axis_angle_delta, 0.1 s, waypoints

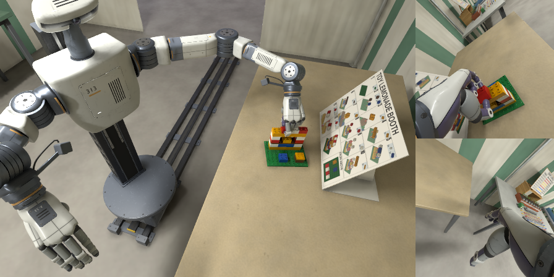R 538 -315 273, 0 0 -100, 100 0 0, 96, tips 15 -12 123, 21 106 124, 4 106 125, -13 107 122, -28 104 102. L 639 421 108, 6 -5 -100, -68 73 -8, 16, tips 16 -25 105, 17 -68 108, 6 -45 63, -10 -43 56, -22 -42 51. Base. Camera 901 -239 838, -47 45 -76, 71 70 -3

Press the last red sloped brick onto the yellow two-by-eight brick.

right position: 0.2 0.0 -0.1; rotation: -0.48 0.85 0.20 0.1
left position: 0.0 0.0 -0.3; rotation: 0.37 0.88 0.30 0.4; gripper: 0.1; thumb: 0.0 -0.3 -0.1; index: 0.0 0.3 -0.1; middle: 0.0 0.0 0.0; ring: 0.0 0.0 0.0; little: 0.0 0.0 0.0
base: 0.0 0.1 0.0
